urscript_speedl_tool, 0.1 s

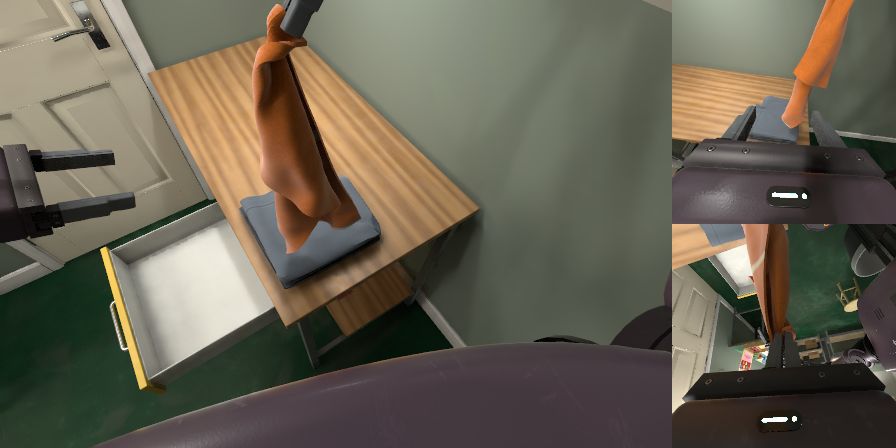R -40 159 333, -54 79 -30, 40 -7 -91, 3. L -288 329 280, 74 41 54, 59 0 -81, 80. Base. Head -14 57. Camera 1575, 0 84 54, 100 0 0

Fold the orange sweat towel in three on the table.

speedl(in_tool([0.007, 0.006, 0.009, -0.03, 0.23, -0.22]), a=5) # right
rq_move(249) # right
speedl(in_tool([0.000, 0.000, 0.000, 0.00, 0.00, 0.00]), a=5) # left
rq_move(70) # left
set_base([0.000, 0.000, 0.00])
set_head([0.00, 0.00])
